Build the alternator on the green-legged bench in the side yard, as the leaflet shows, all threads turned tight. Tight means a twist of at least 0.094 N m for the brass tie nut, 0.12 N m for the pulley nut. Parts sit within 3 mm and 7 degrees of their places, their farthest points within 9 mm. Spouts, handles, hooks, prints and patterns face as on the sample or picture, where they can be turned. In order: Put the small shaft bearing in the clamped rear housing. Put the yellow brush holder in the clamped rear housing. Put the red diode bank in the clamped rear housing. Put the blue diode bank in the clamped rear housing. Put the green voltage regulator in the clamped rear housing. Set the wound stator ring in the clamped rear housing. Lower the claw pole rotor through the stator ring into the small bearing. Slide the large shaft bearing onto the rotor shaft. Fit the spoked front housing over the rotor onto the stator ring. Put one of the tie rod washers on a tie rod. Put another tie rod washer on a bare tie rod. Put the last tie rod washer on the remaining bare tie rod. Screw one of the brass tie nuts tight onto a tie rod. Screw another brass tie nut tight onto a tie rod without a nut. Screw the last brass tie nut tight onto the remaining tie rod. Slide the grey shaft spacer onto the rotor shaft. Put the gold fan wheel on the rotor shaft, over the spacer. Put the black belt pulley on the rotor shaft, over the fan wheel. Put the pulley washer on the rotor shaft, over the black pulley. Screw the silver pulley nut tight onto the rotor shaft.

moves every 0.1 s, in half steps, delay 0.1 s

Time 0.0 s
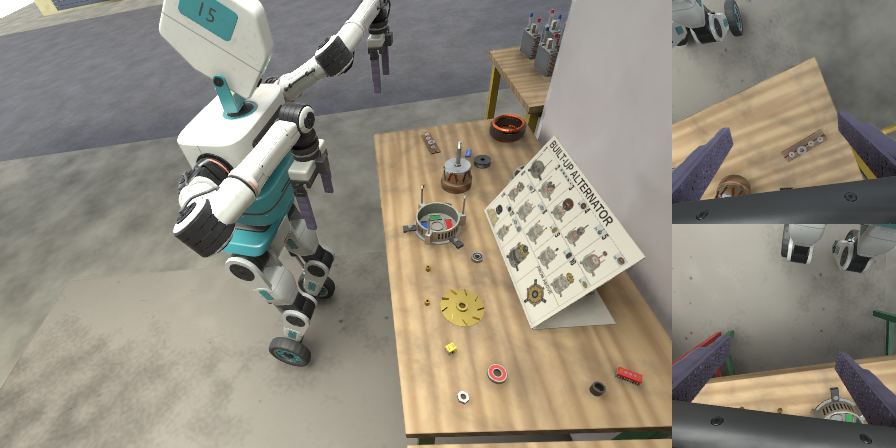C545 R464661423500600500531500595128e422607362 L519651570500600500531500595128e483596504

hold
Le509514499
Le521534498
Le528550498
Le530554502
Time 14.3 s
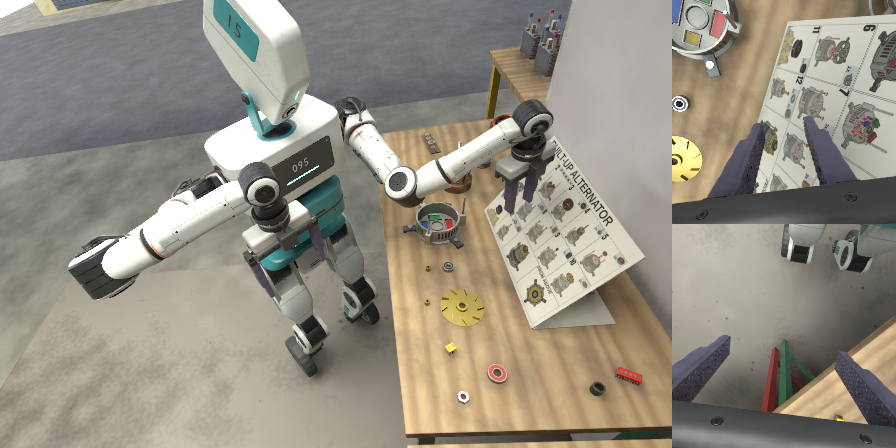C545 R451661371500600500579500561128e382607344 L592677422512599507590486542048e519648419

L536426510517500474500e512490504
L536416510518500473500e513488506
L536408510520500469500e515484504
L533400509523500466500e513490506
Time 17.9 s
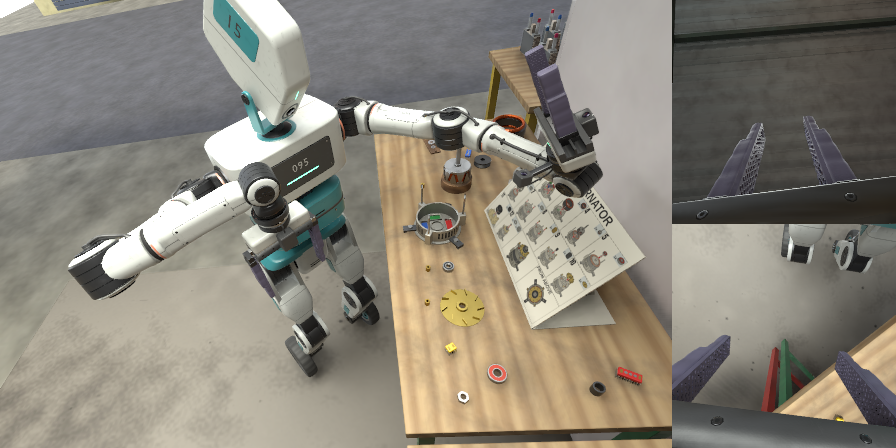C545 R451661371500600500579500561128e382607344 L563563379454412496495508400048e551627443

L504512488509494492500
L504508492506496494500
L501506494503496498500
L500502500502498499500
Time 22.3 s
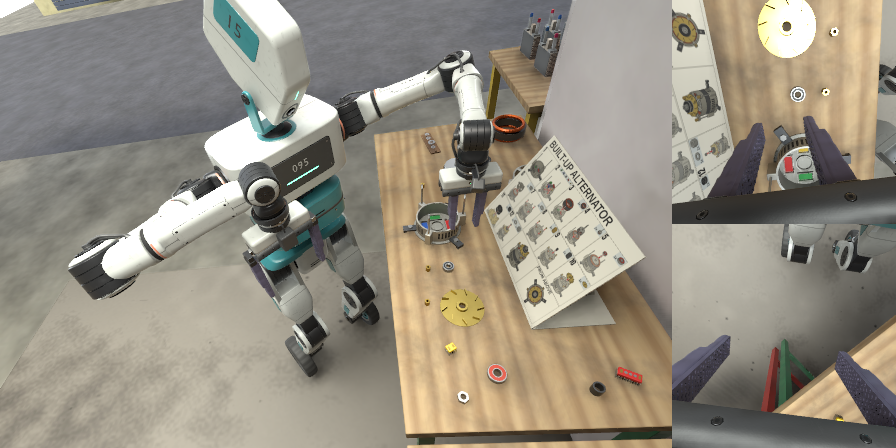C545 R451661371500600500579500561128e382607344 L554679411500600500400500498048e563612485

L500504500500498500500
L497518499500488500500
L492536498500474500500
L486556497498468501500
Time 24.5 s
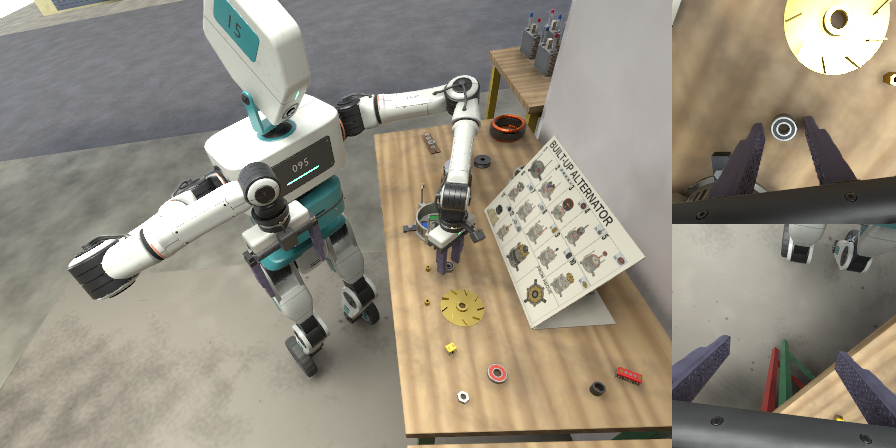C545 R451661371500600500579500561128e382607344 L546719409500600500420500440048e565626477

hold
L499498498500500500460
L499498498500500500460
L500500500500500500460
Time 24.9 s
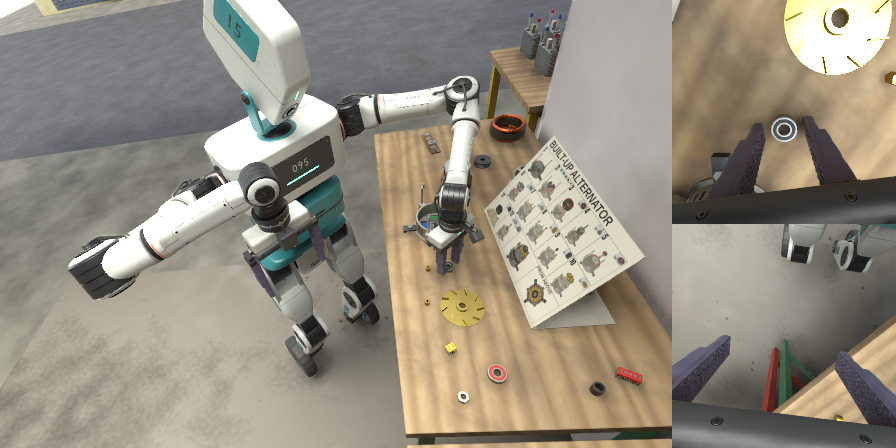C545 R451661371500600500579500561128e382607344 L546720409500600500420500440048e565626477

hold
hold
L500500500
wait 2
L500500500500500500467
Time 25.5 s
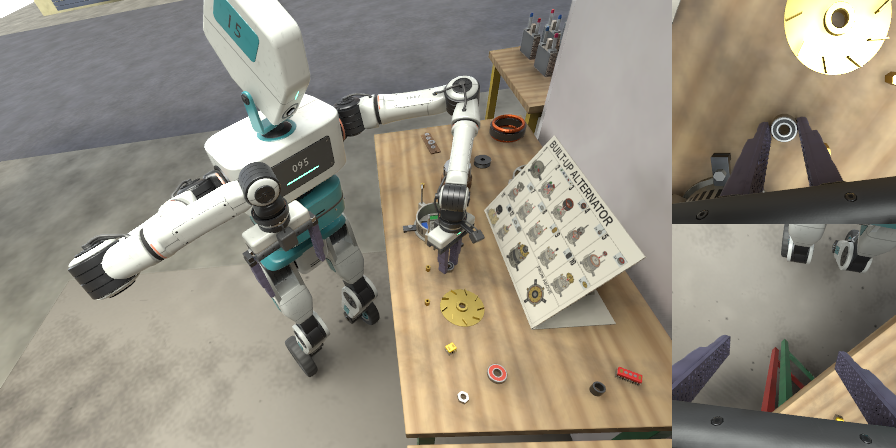C545 R451661371500600500579500561128e382607344 L546720409500600500420500440031e565626477

hold
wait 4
L501474502
L503448505
L514432524
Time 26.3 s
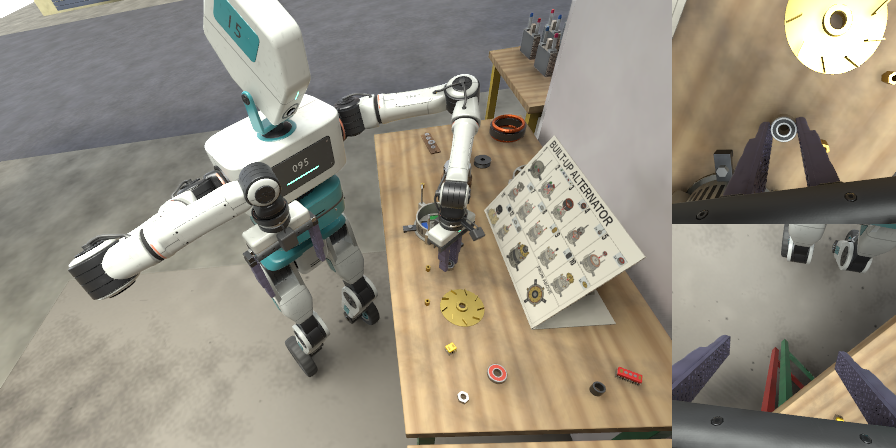C545 R451661371500600500579500561128e382607344 L546716409500600499420500440030e565625478

L524430547
L531440568
L527456588
L514472599
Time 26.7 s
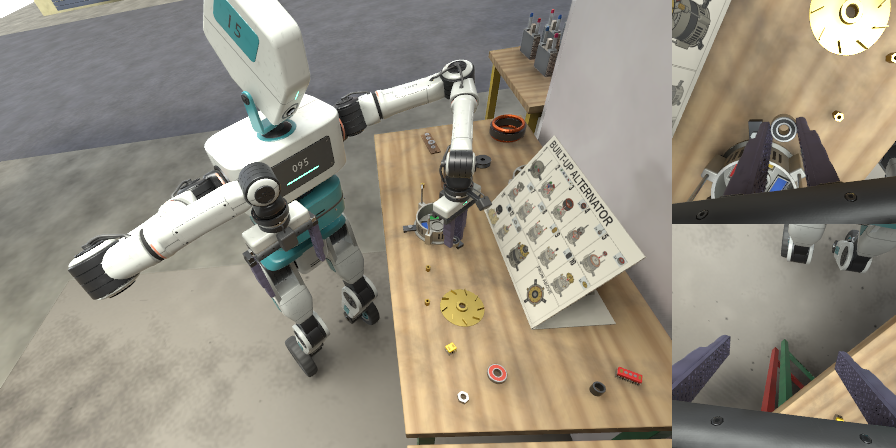C545 R451661371500600500579500561128e382607344 L552702421500600499420500440030e565621491

L497486603e482516606
L477504599
L462520590
L467542563
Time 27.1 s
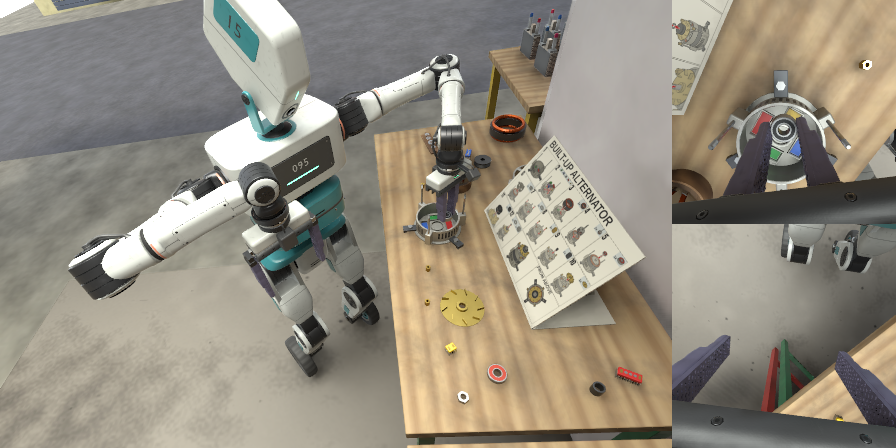C545 R451661371500600500579500561128e382607344 L550700440501600499420500440030e561625515

L481556532
L492558513
L496550505
L498528501
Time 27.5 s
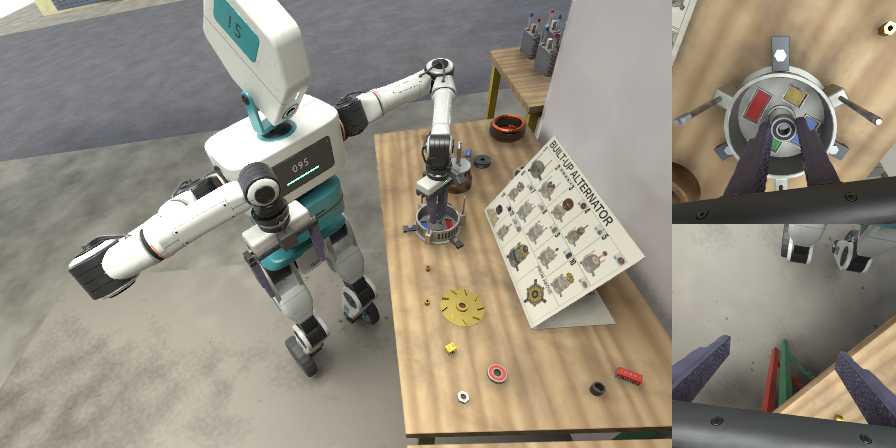C545 R451661371500600500579500561128e382607344 L546712449500600500420500440030e559631522

hold
hold
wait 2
L506506501
L508512502501500502500
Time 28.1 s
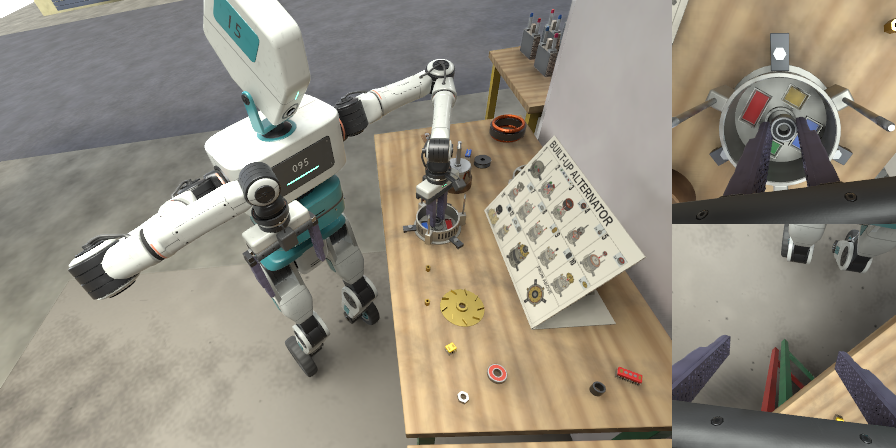C545 R451661371500600500579500561128e382607344 L545714449500600500420500440030e559632522

L506512501
L501510502
L498512501
L498516501
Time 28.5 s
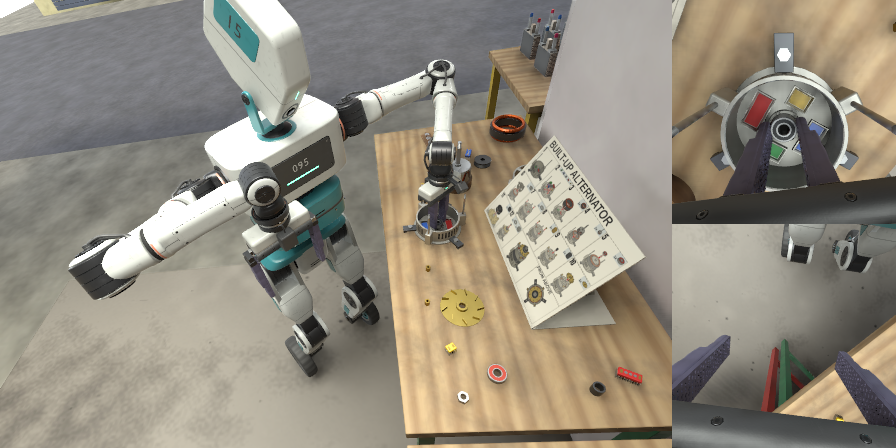C545 R451661371500600500579500561128e382607344 L547717450500600500420500440030e559632522

L500518500
L500524500
L500530500
L501530502
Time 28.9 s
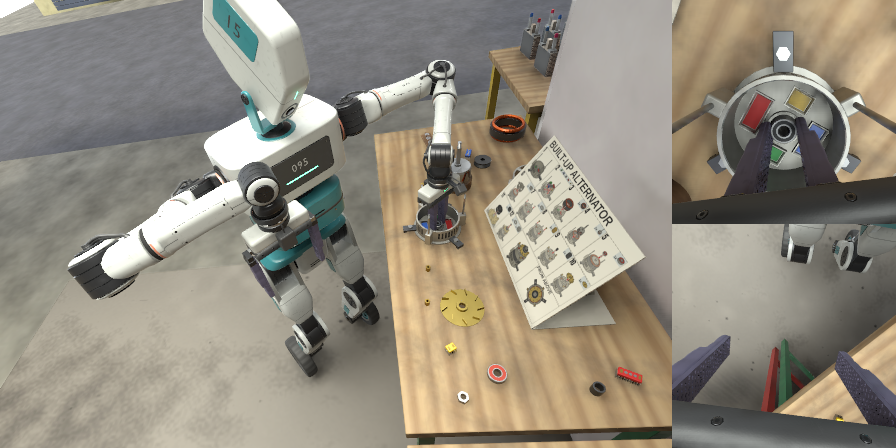C545 R451661371500600500579500561128e382607344 L546719450500600500420500440029e559632521

L501532502
hold
hold
L501518502
L501506502500500500510
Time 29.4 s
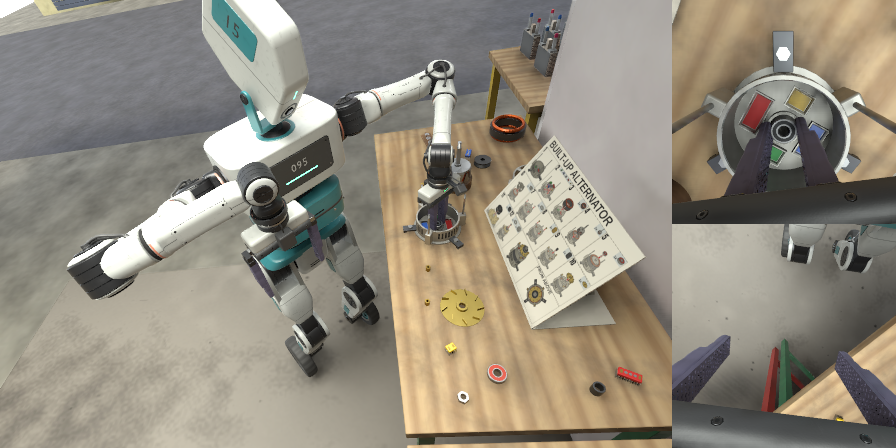C545 R450661371500600500579500561128e382607344 L546719450500600500420500440029e560632521

L500502500500500500509
hold
hold
L500500500
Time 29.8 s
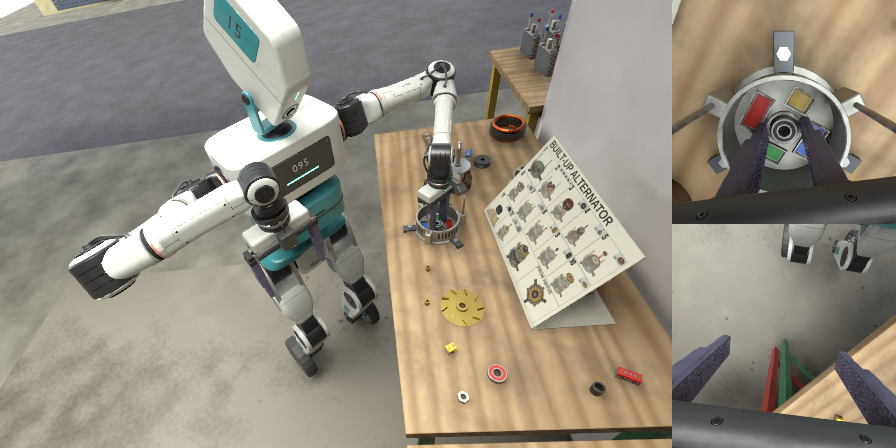C545 R451661371500600500579500561128e382607344 L547719450500600500420500440039e559633521

L500486500
L500474500
L500480500
hold
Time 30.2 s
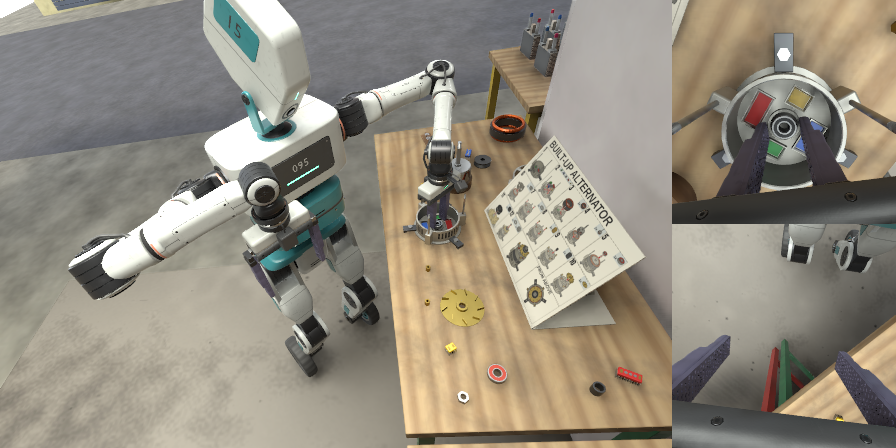C545 R451661371500600500579500561128e382607344 L547715450500600500420500440038e559632522

hold
L502500499500500500476
hold
L500500500
hold
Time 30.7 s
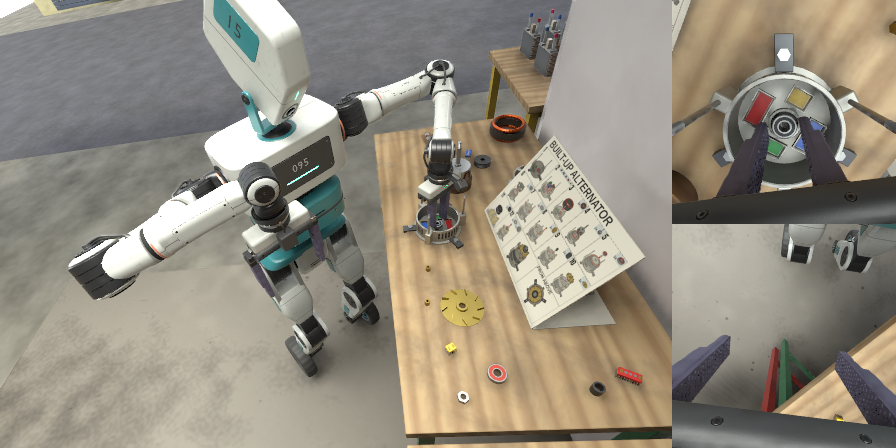C545 R451661371500600500579500561128e382607344 L547715450500600500420500440028e559632522

hold
hold
L500502500
L500508500
L500514500
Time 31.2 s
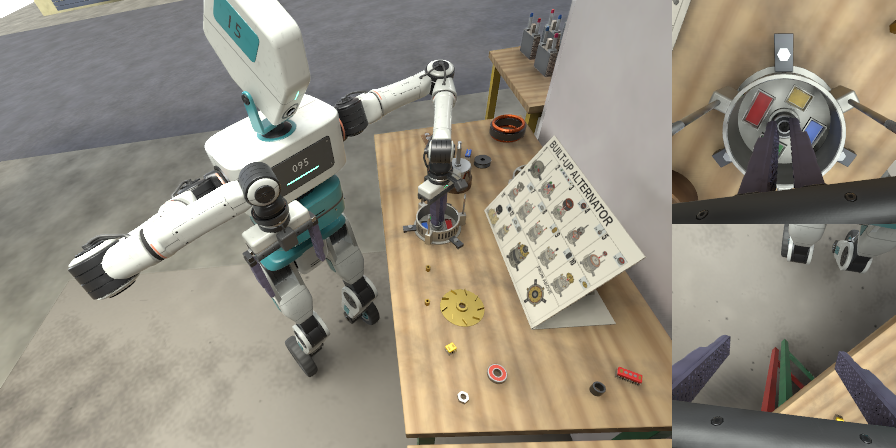C545 R451661371500600500579500561128e382607344 L547715450500600500420500440014e559632522

L500518500
L500520500
L500528500
L501534502
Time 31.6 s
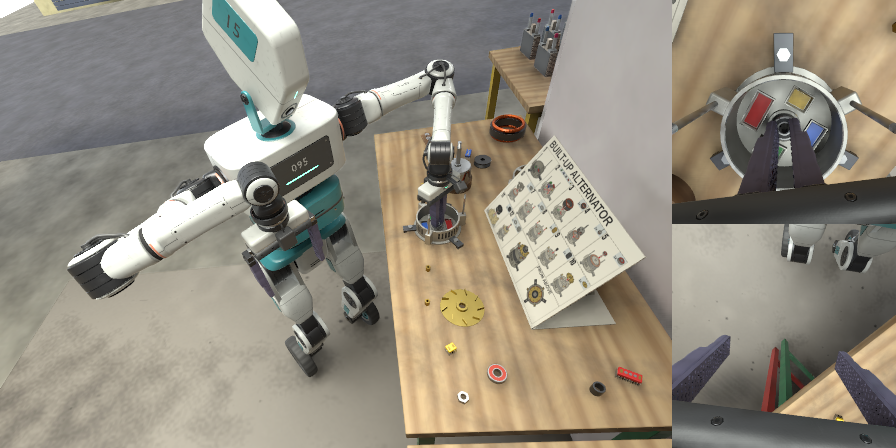C545 R450661371500600500579500561128e382607344 L547717450501600500420500440014e559632522

hold
hold
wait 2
L500506500
L500478500
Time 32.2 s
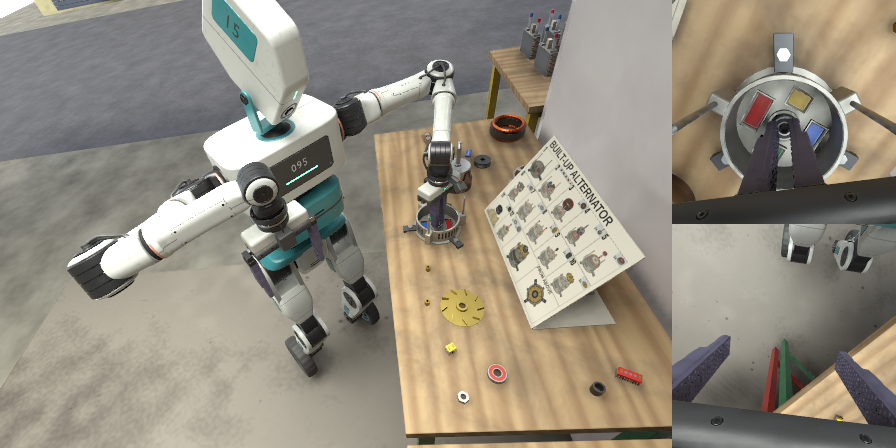C545 R450661371500600500579500561128e382607344 L547717450501600500420500440014e559632522

L501442497
L499420488
L505428458500502500500
L512444427501504502500
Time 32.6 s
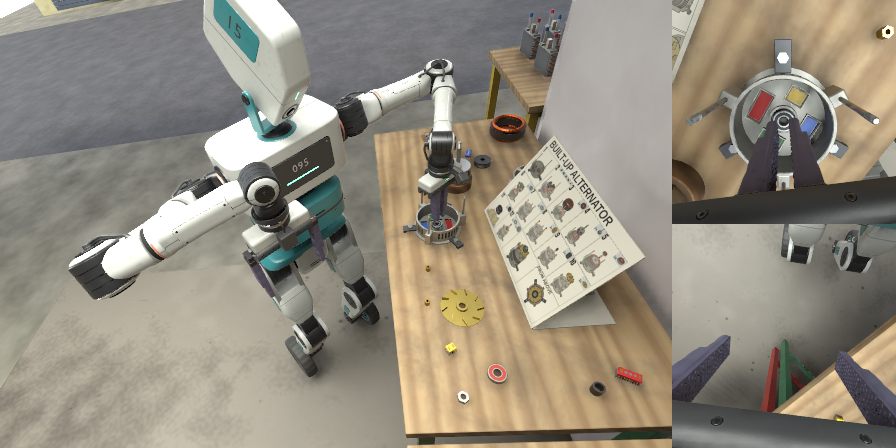C545 R451661371500600500579500561128e382607344 L547708449500600500420500440014e559631522

L511460408502506499500e526450403
L508472401500506500500
L505482396500506500500
L504490394500506500524
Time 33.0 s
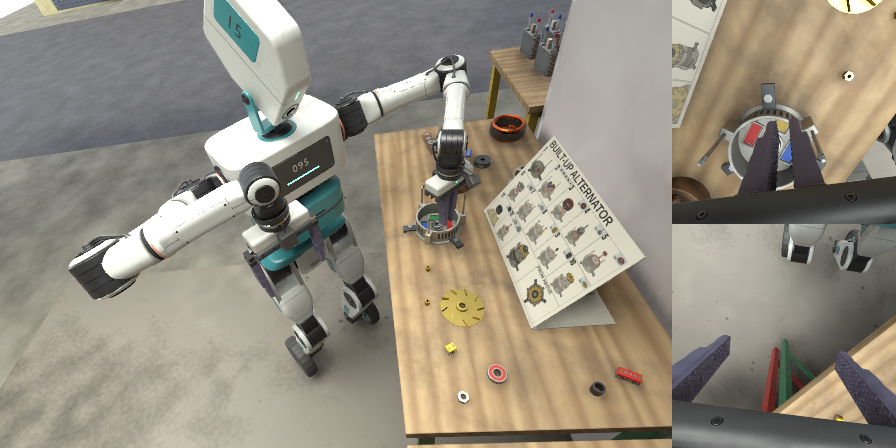C545 R451661371500600500579500561128e382607344 L549697433500600501418501443014e564622503

L501494393497506499500
L496496394497506499500
L492500395497506499500
L489504394497506499500
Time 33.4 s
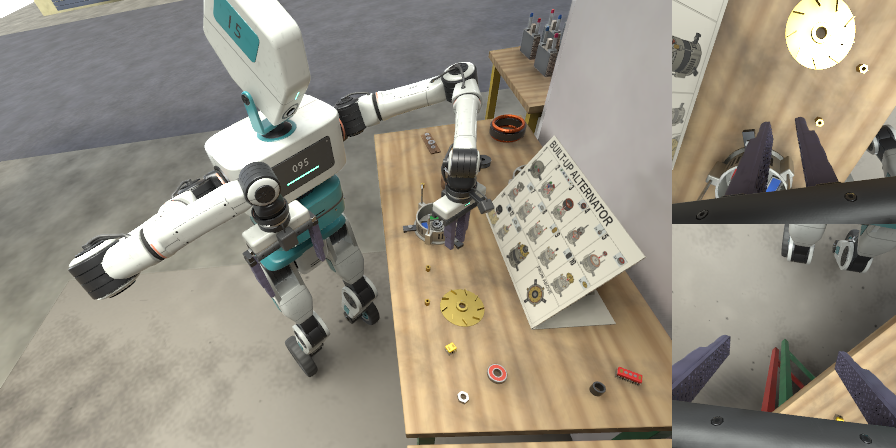C545 R451661371500600500579500561128e382607344 L549694406500600501415500447038e564618479

L488508395499506498500
L483510396499506498500e462506400
L479514396497506499500e454506403
L477520397497506499500e447518403
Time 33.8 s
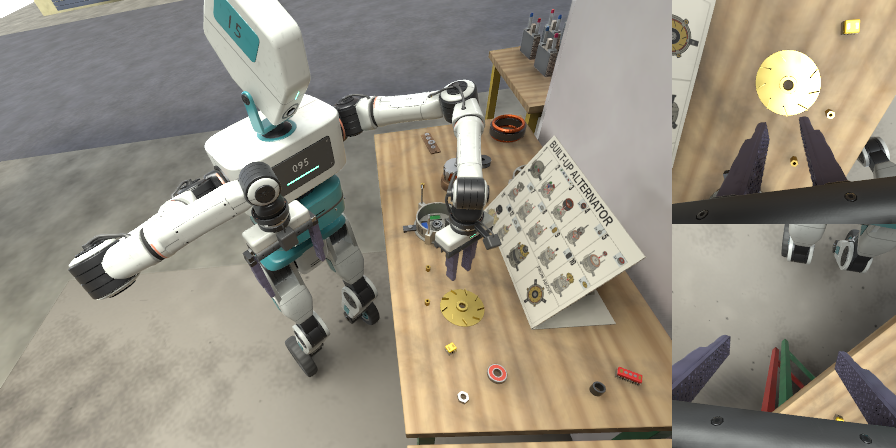C545 R451661371500600500579500561128e382607344 L546695386500600501413500450038e557619456

L475524401499506498500
L473530402499506498500
L472540408499506498500
L474548419497506499500
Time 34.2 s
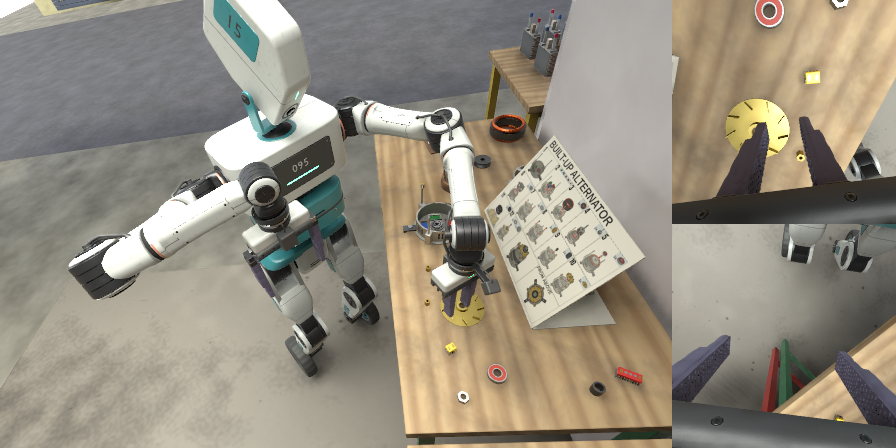C545 R451661371500600500579500561128e382607344 L539700361499600501411500455038e543625434

L482550445496504498500
L493546471498504497500
L501528490
hold
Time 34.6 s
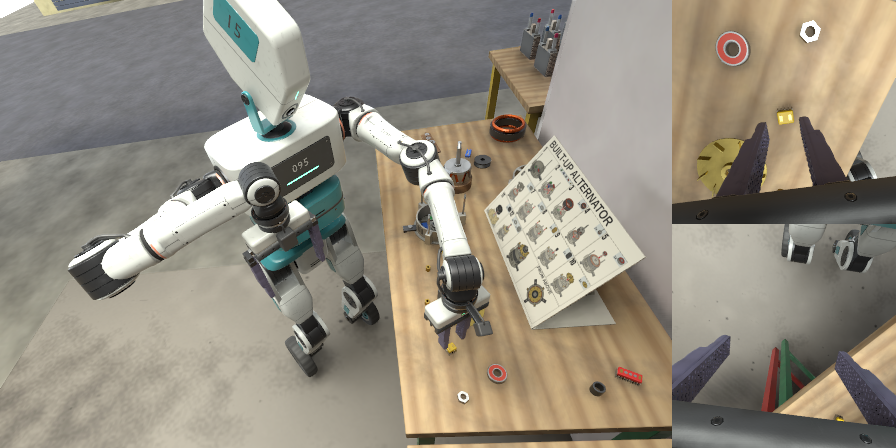C545 R451661371500600500579500561128e382607344 L534709349500600501409500458038e527634422

hold
hold
hold
hold
